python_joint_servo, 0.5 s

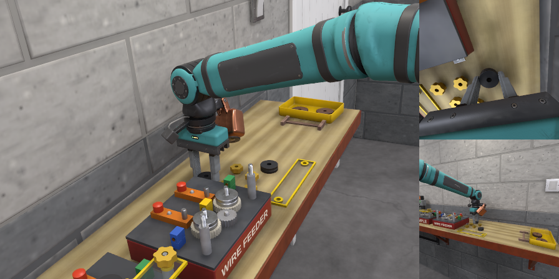R joints 19 -5 112 0 73 79, 561 -174 898, 0 0 -100, 99 -14 0, 40. Camera 177 509 1350, 43 -80 -42, -90 -43 -9
arm.servo_j([0.335, -0.096, 1.956, -0.002, 1.277, 1.378])
arm.gripper.move(0.040)

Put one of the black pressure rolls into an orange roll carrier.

arm.servo_j([0.269, -0.156, 1.852, -0.001, 1.442, 1.041])
arm.gripper.move(0.030)
